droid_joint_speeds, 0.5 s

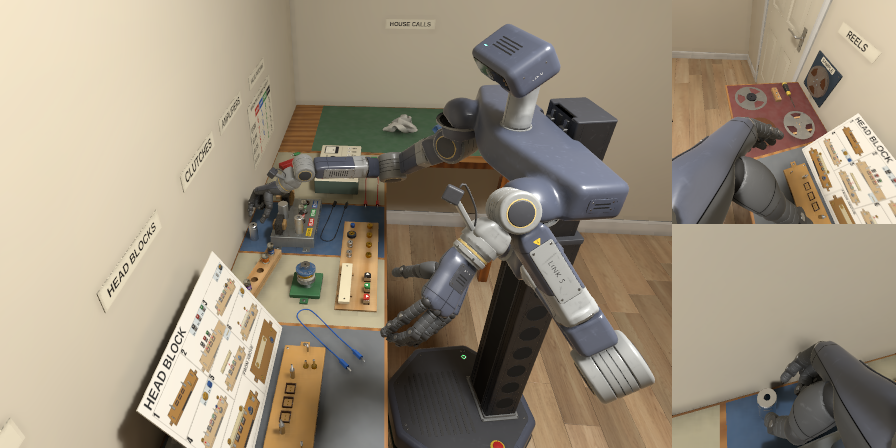R joints 51 54 -65 69 31 -51 68, 674 -352 85, 37 37 -85, 70 -71 -1, 26, tips 15 18 124, 16 75 126, 6 44 74, -10 40 66, -21 39 60. L joints 95 84 -35 122 80 -104 110, 376 394 418, 67 -37 -65, -28 -93 23, 96, tips 15 12 123, 21 -106 124, 4 -106 125, -13 -107 122, -28 -104 102. Torso joints 557. Base. Camera 514 922 972, -7 -80 -59, -100 9 -1

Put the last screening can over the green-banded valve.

[-0.13, -0.06, 0.00, -0.20, -0.08, 0.17, 0.05, 0.73, 0.000, 0.000, 0.000, 0.000, 0.000, 0.000, 0.000, 0.000, 0.000, 0.000, 0.000, 0.000, 0.000, 0.000, 0.000, 0.00, 0.00, 0.00, 0.00, 0.00, 0.00, 0.00, 0.00, 0.000, 0.000, 0.000, 0.000, 0.000, 0.000, 0.000, 0.000, 0.000, 0.000, 0.000, 0.000, 0.000, 0.000, 0.000, 0.000, 0.000, 0.000, 0.000]
